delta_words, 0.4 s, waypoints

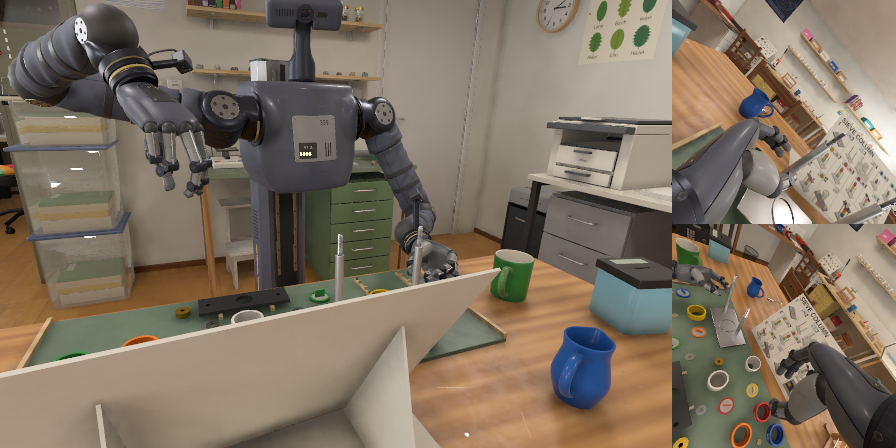R -215 115 526, -1 100 0, 85 0 -53, 37, tips 15 20 124, 24 70 125, 6 73 125, -10 40 66, -21 39 59. L 163 291 620, -53 7 -84, -84 0 54, 27, tips 15 -27 124, 24 -69 125, 7 -68 125, -10 -41 61, -21 -39 55. Base. Camera 411, 1 31 95, 100 -2 0

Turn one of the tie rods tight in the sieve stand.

R right 36 down 2 away 7 ccw 10 tipright 1 close 12t500508499i499495499m500495499r500500500l500500500 L right 21 up 5 away 7 tipaway 7 cw 6 tipright 5 open 1t500501500i500501500m500500500r500500504l500500504 B500500500
